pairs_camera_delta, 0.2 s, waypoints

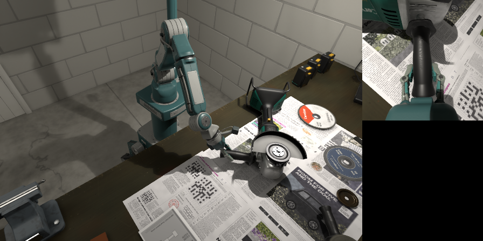R 203 143 925, 65 68 33, -20 57 -80, 34. Base. Camera 816, 1 -69 -73

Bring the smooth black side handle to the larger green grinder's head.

position x=-1 y=-1 z=+0 rotation rx=+9.1 ry=+1.8 rz=-1.0 grip=-10 | base forward=+0 left=+0 turn_left=+0.0
